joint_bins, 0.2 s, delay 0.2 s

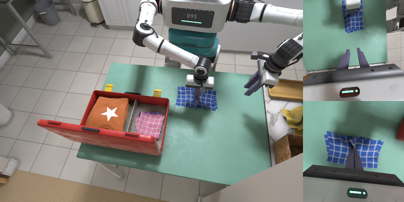R joints 99 -8 -108 79 -77 74 -103, 405 104 14, 0 0 -100, 11 -99 0, 3. L joints 122 73 -108 109 112 -91 -47, 403 323 162, 2 -20 -98, -99 -12 0, 30. Torso joints 284. Base. Camera 979 109 932, -46 -23 -86, -29 95 -9

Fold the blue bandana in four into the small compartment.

132 129 132 128 131 132 127 8 128 128 128 128 128 128 128 59 128 128 128 128
